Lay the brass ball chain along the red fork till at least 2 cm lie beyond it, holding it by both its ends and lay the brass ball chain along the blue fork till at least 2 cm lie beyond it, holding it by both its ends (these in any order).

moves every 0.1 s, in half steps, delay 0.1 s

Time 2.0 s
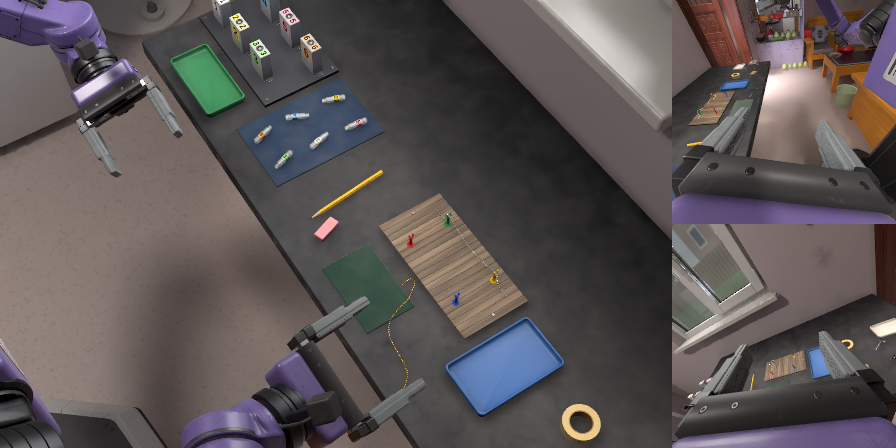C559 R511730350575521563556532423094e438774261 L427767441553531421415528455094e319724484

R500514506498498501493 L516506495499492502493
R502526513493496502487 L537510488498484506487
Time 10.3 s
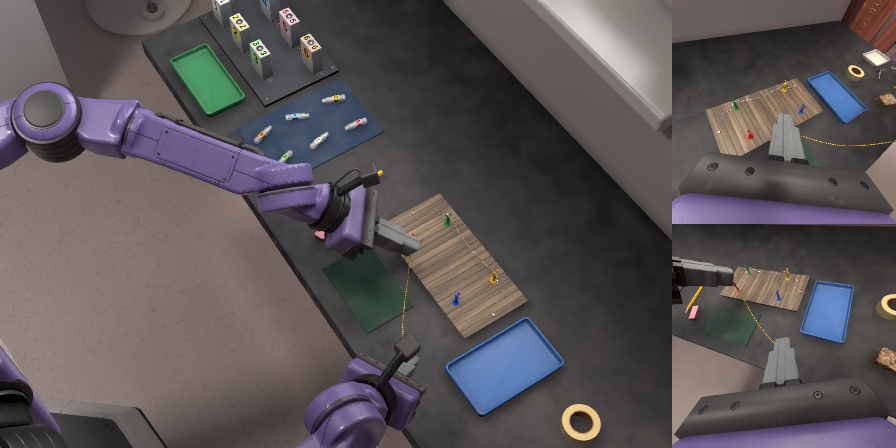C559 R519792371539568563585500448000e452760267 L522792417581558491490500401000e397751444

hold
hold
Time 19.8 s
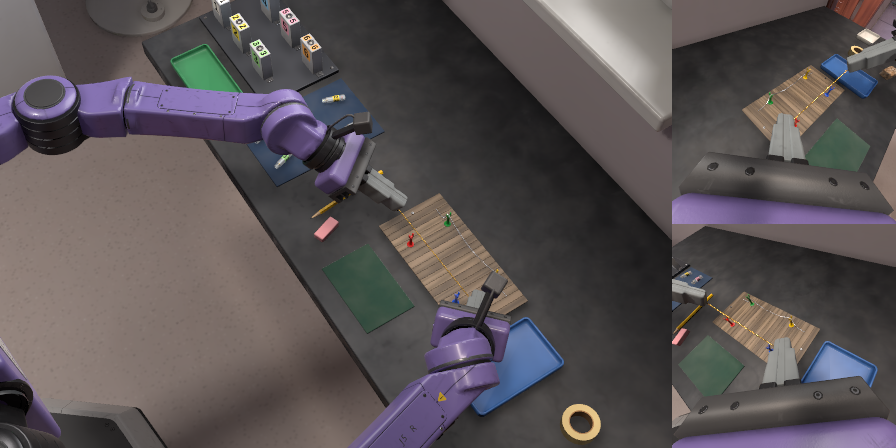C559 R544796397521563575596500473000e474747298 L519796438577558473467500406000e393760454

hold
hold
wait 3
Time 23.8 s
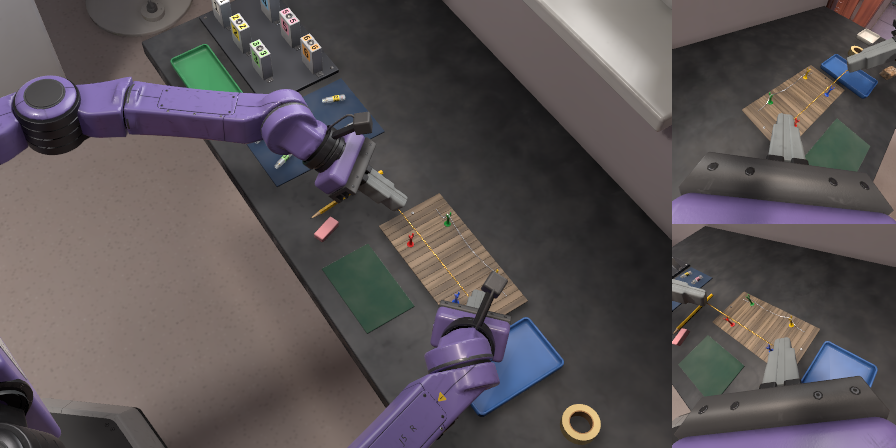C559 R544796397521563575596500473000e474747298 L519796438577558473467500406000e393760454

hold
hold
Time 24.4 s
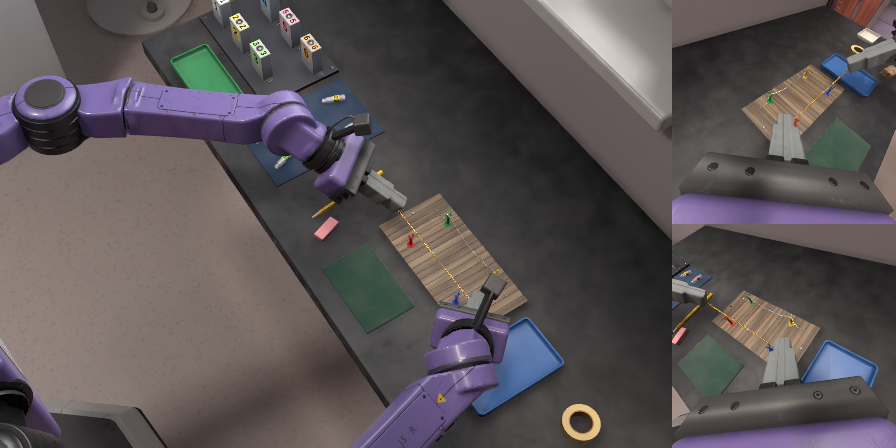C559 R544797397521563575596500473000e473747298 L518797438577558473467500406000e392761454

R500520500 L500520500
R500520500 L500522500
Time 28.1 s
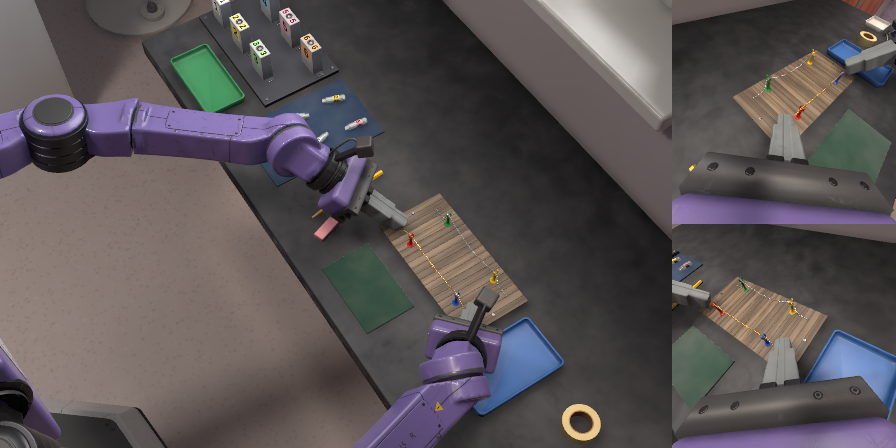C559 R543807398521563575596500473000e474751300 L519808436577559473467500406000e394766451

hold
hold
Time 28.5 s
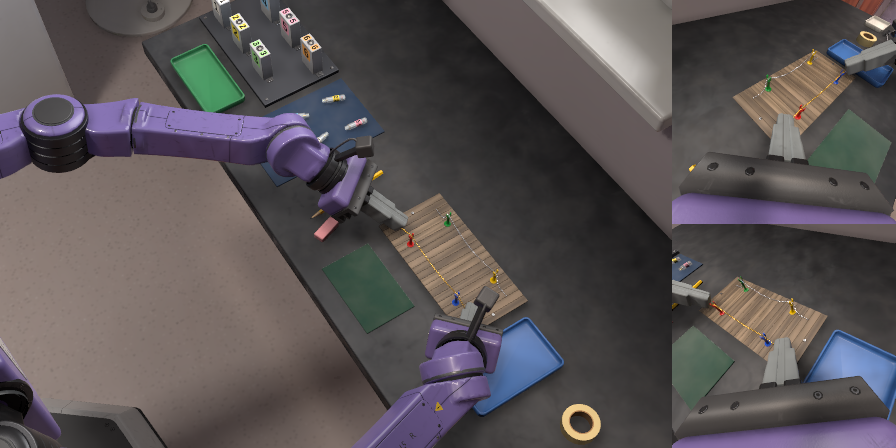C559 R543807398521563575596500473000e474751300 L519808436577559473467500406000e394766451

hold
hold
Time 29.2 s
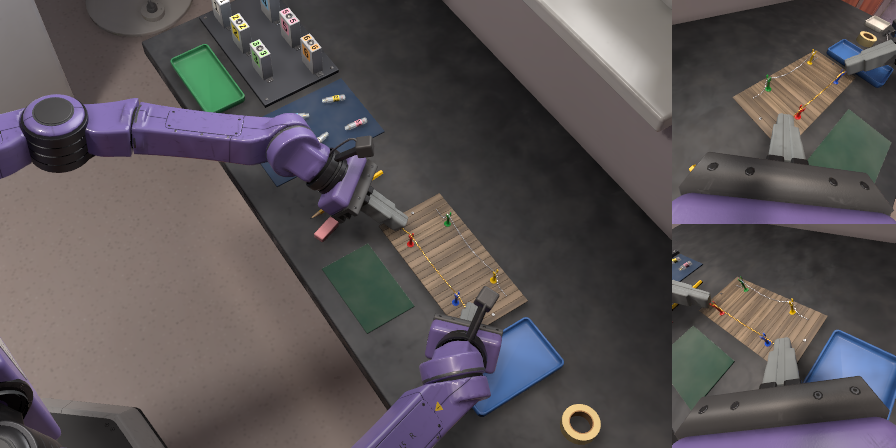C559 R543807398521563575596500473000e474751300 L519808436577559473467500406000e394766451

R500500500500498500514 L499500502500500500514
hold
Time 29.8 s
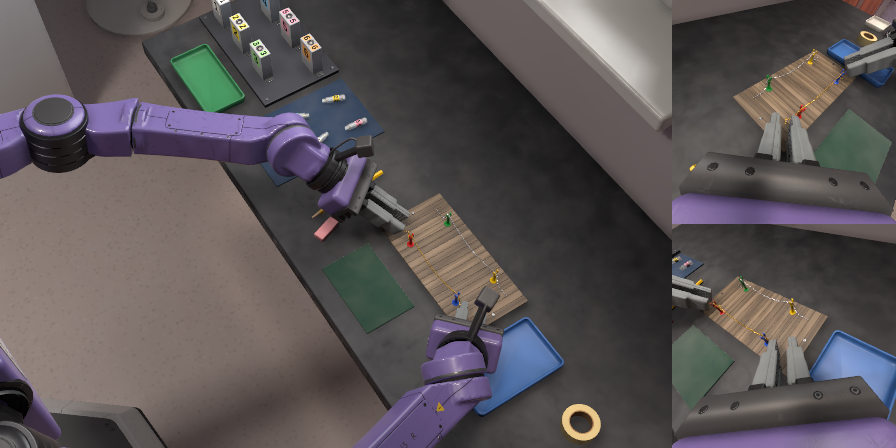C559 R543807398520563575597500474014e474751300 L519808437577559473467500406014e394766451

R499478489 L492476506
R501452475 L481452515
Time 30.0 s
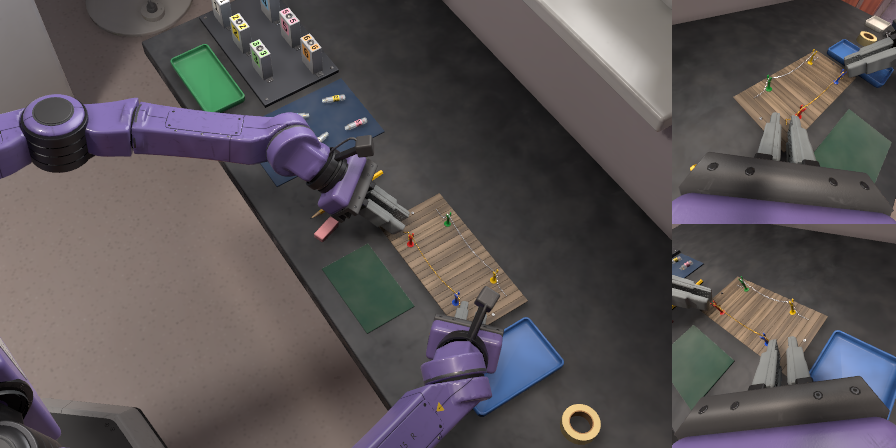C559 R543807398520563575597500474014e474751299 L519807437577559473467500406014e393766452

R503428463500500500536 L470428524500500500536
R507408450 L459408531
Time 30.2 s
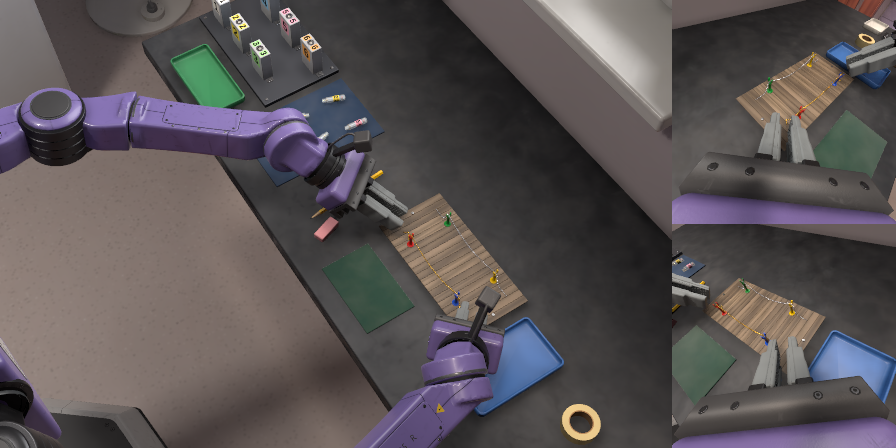C559 R544803396520563575597500474014e473749297 L518803438577559473467500406014e391763457

R506400445500500500540 L453400536500500500540
R506412447500500500521 L456412533499500502540
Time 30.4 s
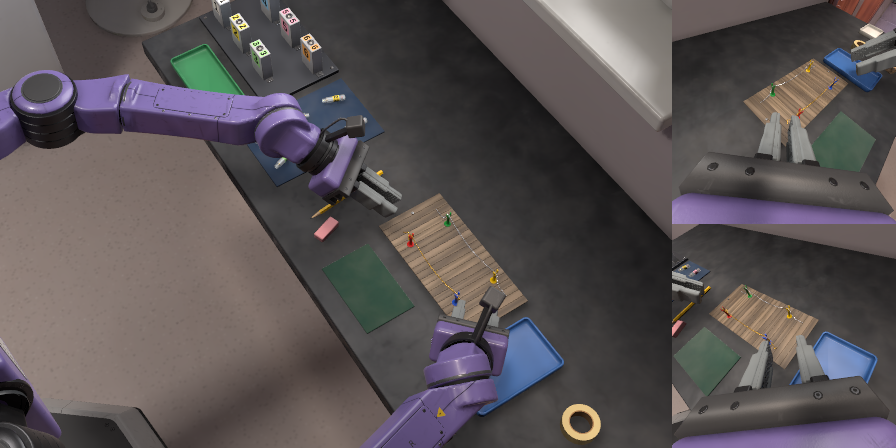C559 R544795392520563575597500474059e471747293 L514795441577558474467500406014e387758463

R504430459 L465430525499500502540
R502458473 L479458514499502502540
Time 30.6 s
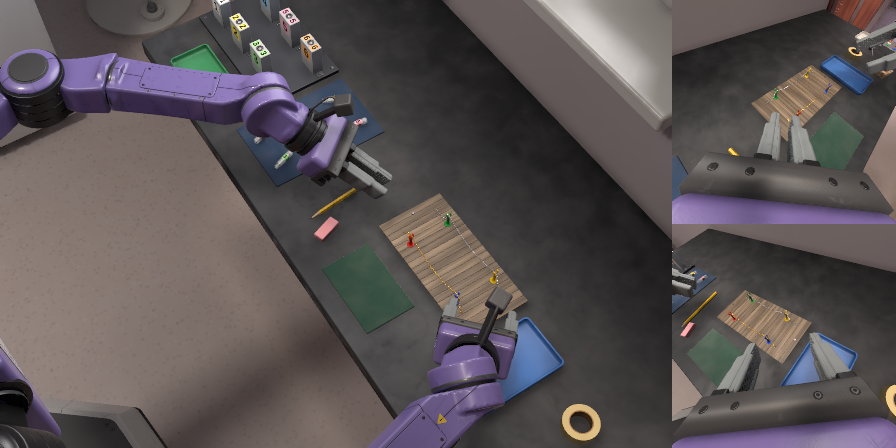C559 R545787387520563575597500474070e470746290 L511788444577559474467501405044e384755466

R502480488 L489480507500502500516
hold
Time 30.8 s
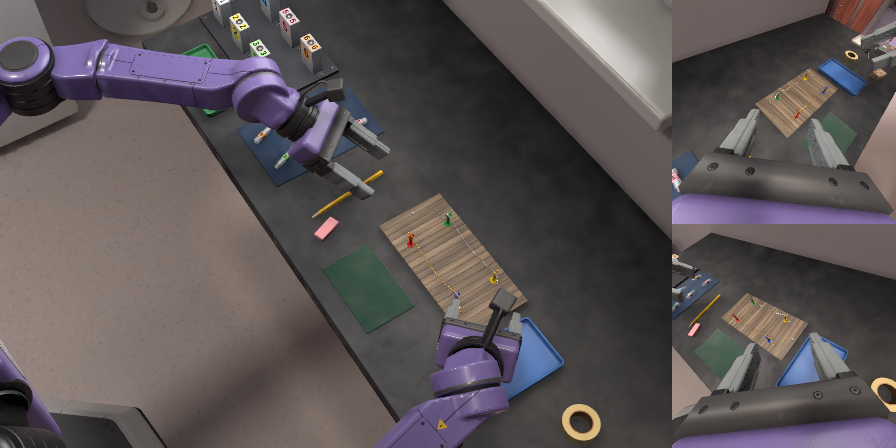C559 R545784385520563575597500474070e469746289 L509784445576559474467500406070e383753468

hold
L500498500
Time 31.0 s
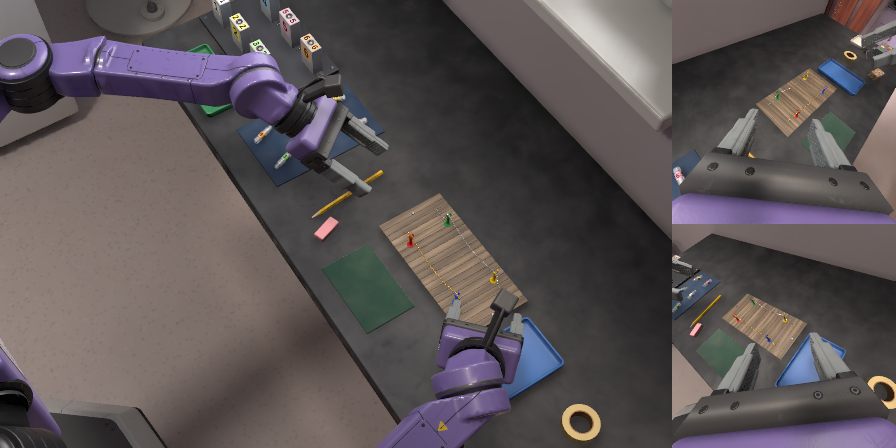C559 R545784385520563575597500474070e469746289 L509784445576559473467500406070e383753468

hold
hold
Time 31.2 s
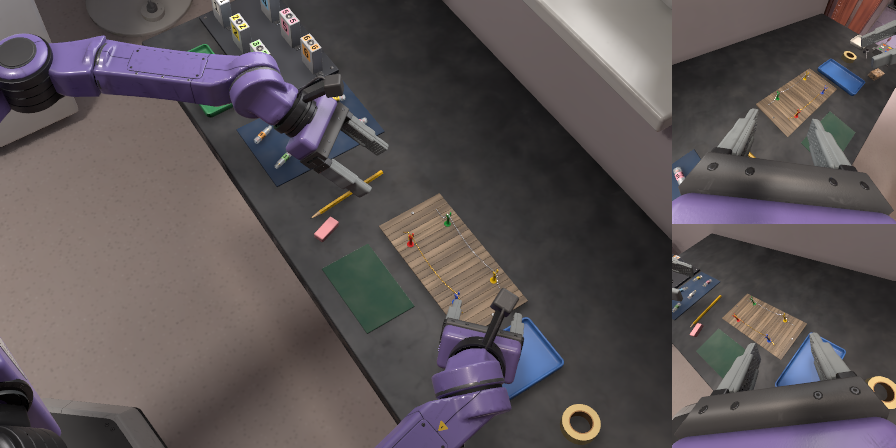C559 R545784385520563575597500474070e469746289 L509784445576559473467500406070e383753468

hold
hold
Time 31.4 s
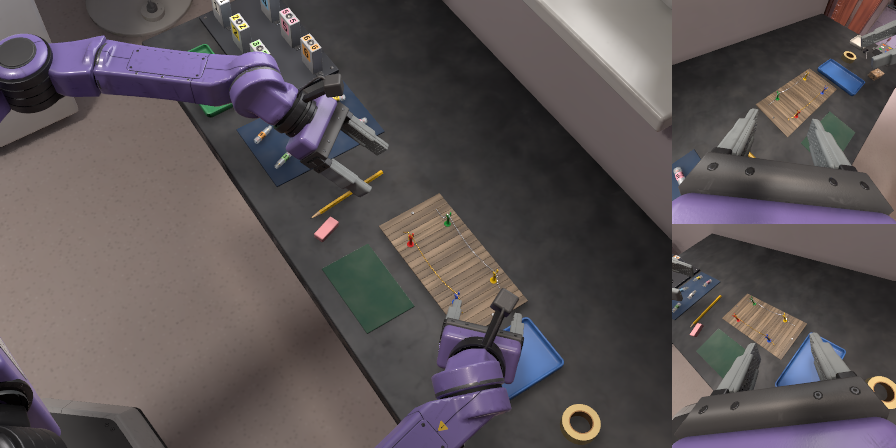C559 R545784385520563575597500474070e469746289 L509784445576559473467500406070e383753468

hold
hold
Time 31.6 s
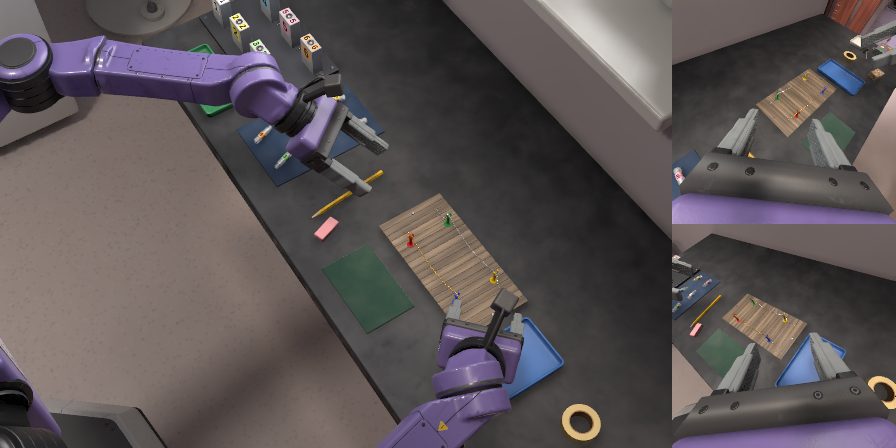C559 R545784385520563575597500474070e469746289 L509784445576559473467500406070e383753468

hold
hold
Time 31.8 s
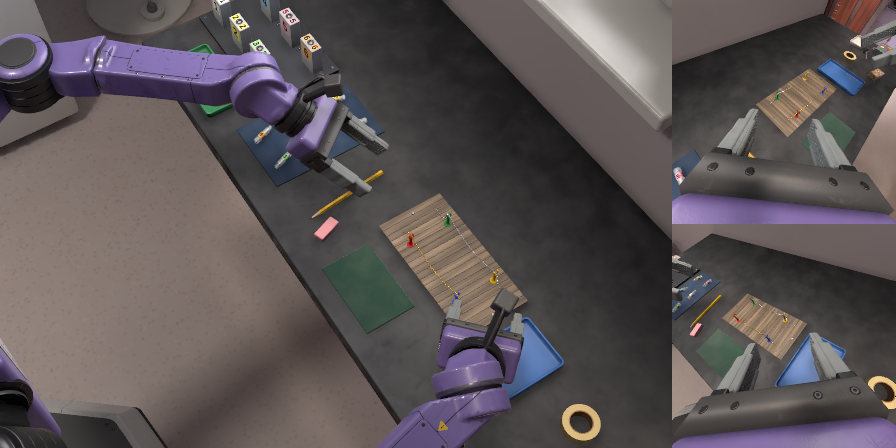C559 R545784385520563575597500474070e469746289 L509784445576559473467500406070e383753468

done
